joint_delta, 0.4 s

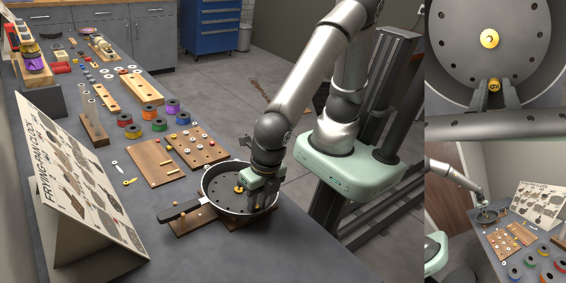R joints -17 25 -2 108 1 47 104, 510 125 48, 0 0 -100, -100 0 0, 22. Torso joints 452. Camera 915 482 600, -48 -67 -57, -84 54 6

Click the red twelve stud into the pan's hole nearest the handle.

R535455506505494539412507
